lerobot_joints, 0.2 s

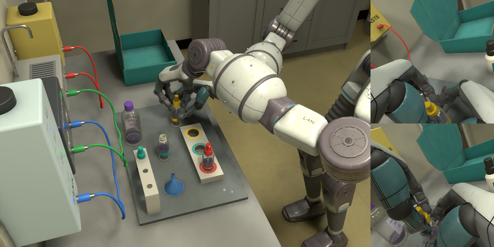R joints 26 25 -46 115 -40 -79 143, 646 -92 65, 82 29 -49, 34 -94 0, 25, tips 22 35 153, 30 81 154, 6 81 155. L joints 74 29 -75 105 44 -63 32, 649 -94 109, -2 -1 -100, -73 69 0, 27, tips 21 -34 153, 30 -82 155, 5 -82 154. Torso joints 517. Base. Camera 890 853 901, -20 -71 -67, -96 29 -2
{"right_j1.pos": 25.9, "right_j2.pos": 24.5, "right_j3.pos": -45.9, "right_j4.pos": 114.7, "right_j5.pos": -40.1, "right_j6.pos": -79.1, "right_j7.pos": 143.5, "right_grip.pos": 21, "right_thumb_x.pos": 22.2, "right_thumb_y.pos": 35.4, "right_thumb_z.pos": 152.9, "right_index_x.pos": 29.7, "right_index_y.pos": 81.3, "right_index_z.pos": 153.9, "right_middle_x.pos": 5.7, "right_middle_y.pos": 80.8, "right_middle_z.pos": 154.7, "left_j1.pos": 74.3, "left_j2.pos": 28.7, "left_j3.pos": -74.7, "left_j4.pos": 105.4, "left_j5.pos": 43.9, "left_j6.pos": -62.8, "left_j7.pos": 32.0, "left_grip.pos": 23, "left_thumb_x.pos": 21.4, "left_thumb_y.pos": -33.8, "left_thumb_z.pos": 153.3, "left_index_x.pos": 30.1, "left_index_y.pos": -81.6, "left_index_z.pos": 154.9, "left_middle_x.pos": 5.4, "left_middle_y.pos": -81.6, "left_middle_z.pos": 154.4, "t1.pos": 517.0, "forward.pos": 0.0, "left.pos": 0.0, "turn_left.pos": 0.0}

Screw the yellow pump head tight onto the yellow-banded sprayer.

{"right_j1.pos": 26.2, "right_j2.pos": 20.1, "right_j3.pos": -45.9, "right_j4.pos": 112.4, "right_j5.pos": -44.4, "right_j6.pos": -85.6, "right_j7.pos": 145.0, "right_grip.pos": 9, "right_thumb_x.pos": 24.3, "right_thumb_y.pos": 71.4, "right_thumb_z.pos": 139.9, "right_index_x.pos": 29.2, "right_index_y.pos": 59.4, "right_index_z.pos": 146.2, "right_middle_x.pos": 6.8, "right_middle_y.pos": 67.8, "right_middle_z.pos": 149.6, "left_j1.pos": 70.5, "left_j2.pos": 24.3, "left_j3.pos": -72.6, "left_j4.pos": 107.9, "left_j5.pos": 26.8, "left_j6.pos": -79.7, "left_j7.pos": 57.9, "left_grip.pos": 23, "left_thumb_x.pos": 21.1, "left_thumb_y.pos": -33.1, "left_thumb_z.pos": 153.3, "left_index_x.pos": 30.2, "left_index_y.pos": -82.3, "left_index_z.pos": 154.9, "left_middle_x.pos": 5.5, "left_middle_y.pos": -81.9, "left_middle_z.pos": 153.8, "t1.pos": 516.9, "forward.pos": 0.1, "left.pos": -0.1, "turn_left.pos": 0.0}
